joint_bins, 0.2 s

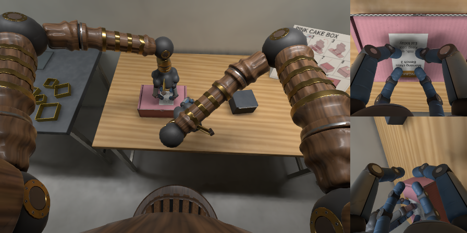R joints 10 85 -128 129 36 -116 19, 539 -74 139, 74 -36 -57, -5 82 -58, 29, tips 0 -25 179, 25 0 179, 0 24 179, -25 0 179. L joints 30 89 -111 100 84 -69 28, 658 77 100, 1 0 -100, -72 69 -1, 46, tips 0 33 179, 33 0 179, 0 -33 178, -32 0 178. Torso joints 359. Base. Camera 104 5 807, 51 2 -86, 5 -100 0

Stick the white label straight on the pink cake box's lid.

128 129 128 127 132 129 131 39 128 128 128 128 128 128 128 128 128 128 128 128 130 131 130 133 129 126 131 62 128 129 128 128 128 128 128 128 128 128 128 128 128 128 128 128
